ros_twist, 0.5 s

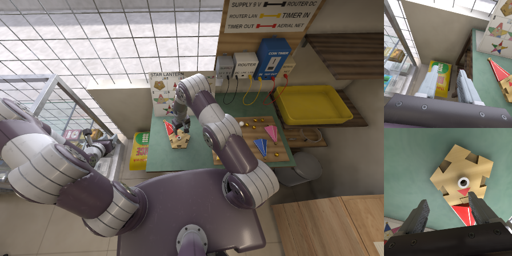R 481 -24 69, 1 0 -100, -41 91 0, 80. L 418 345 200, 78 -8 -62, -9 -100 0, 40. Base. Camera 9 -9 890, 50 -8 -86, -16 -99 0

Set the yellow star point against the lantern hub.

right_twist: {linear: {x: -0.139, y: -0.190, z: 0.013}, angular: {x: 0.00, y: 0.01, z: -0.28}}
right_gripper: {position: 0.080}
left_twist: {linear: {x: 0.000, y: 0.000, z: 0.000}, angular: {x: 0.00, y: 0.00, z: 0.00}}
left_gripper: {position: 0.040}
cmd_vel: {linear: {x: 0.000, y: 0.000}, angular: {z: 0.000}}
